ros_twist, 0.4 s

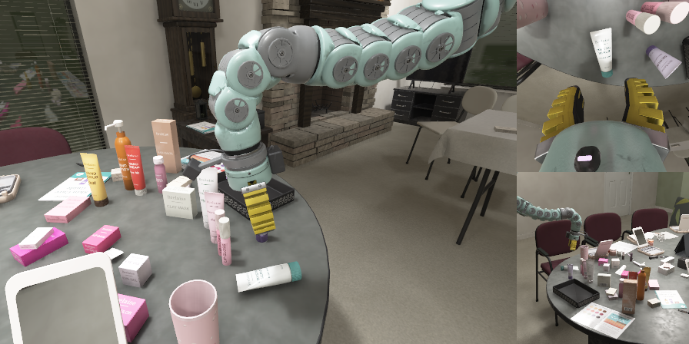R 377 385 910, -11 -18 -98, 87 -49 0, 56. Camera 69 641 1171, 70 -58 -42, -64 -77 -1

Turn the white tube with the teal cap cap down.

twist: {linear: {x: -0.001, y: 0.001, z: -0.092}, angular: {x: 0.00, y: 0.00, z: 0.00}}
gripper: {position: 0.055}
